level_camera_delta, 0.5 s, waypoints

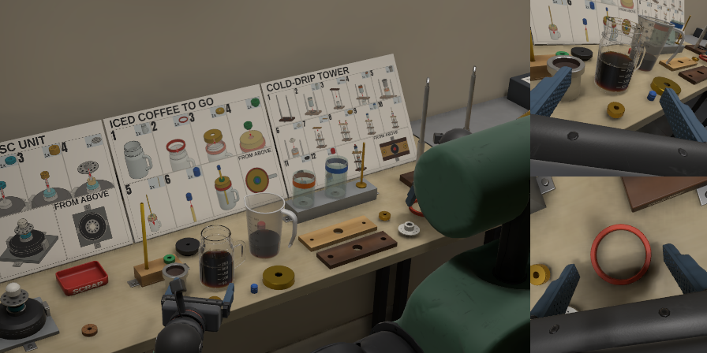R 413 1136 1887, -18 89 42, 92 0 39, 98. L -121 1095 1457, 15 8 98, 99 0 -15, 103. Base. Camera 1979, 0 50 87, 100 -1 0

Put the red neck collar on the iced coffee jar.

R495526512500499500500 L500500499499499500500 B500500500
